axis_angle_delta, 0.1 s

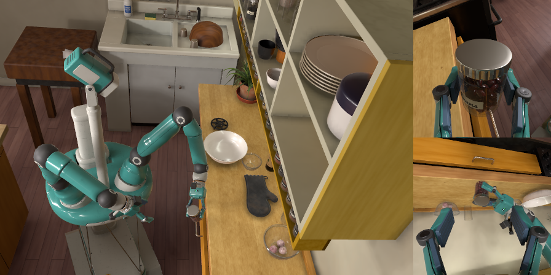R 424 102 235, -1 68 -73, -99 8 8, 78. L 439 331 96, 76 -47 -45, -61 -74 -27, 54. Camera 1314 -214 1585, -61 39 -69, 45 89 10

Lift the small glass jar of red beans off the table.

right position: 1.9 3.6 -3.1; rotation: -0.52 -0.44 -0.73 5.8
left position: 1.9 -5.9 0.4; rotation: 0.55 0.00 -0.83 14.9; gripper: 4.4
